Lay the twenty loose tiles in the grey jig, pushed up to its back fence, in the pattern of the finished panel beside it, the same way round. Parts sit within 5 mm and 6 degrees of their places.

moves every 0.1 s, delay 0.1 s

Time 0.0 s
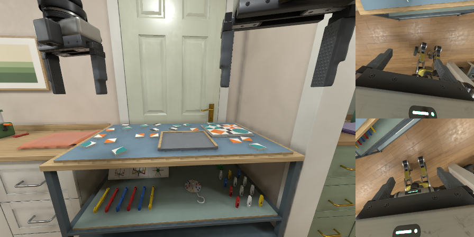C513 R534499294500600500597500476110e567473237 L446502318500600500597500476110e413481264 E513513

hold
R500498500 L500498500
R500493500e500493500 L500493500e500493500
R500487500e500485500 L500487500e499486500
R500481500e500480500 L500481500e500480500
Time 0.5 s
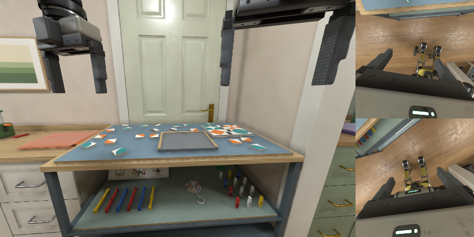C513 R534499294500600500597500476110e567474237 L446502318500600500597500476110e413482264 E513513

R500476500e499480501 L500476500e502478500
R500474500e498480502 L500474500e503478501
R500477500e499480501 L500477500e501479501
R500480500e500479500 L500480500e500480500
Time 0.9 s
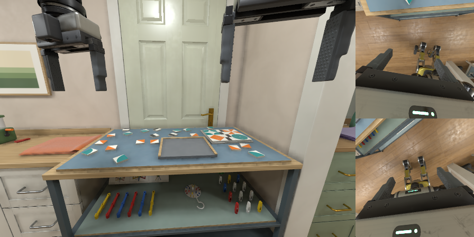C513 R534497294500600500597500476110e566474237 L446500318500600500597500476110e414482264 E513513

R500481500e500479500 L500480500e500480500
R500480500e500480500 L500480500e500480500
R500480500e500480500 L500480500e500480500
R500480500e500480500 L500481500e500480500
